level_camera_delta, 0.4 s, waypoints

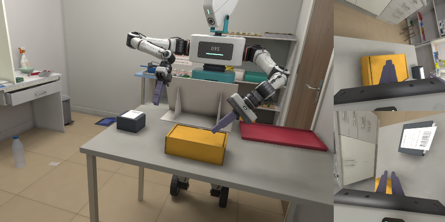R -33 356 1134, -19 80 -57, 27 61 75, 14. L 222 393 910, -72 69 -8, -68 -70 22, 0. Base. Camera 531, 2 33 94, 100 -6 0

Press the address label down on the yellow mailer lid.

R381523601494503503504 L500500500500500500500 B500500500
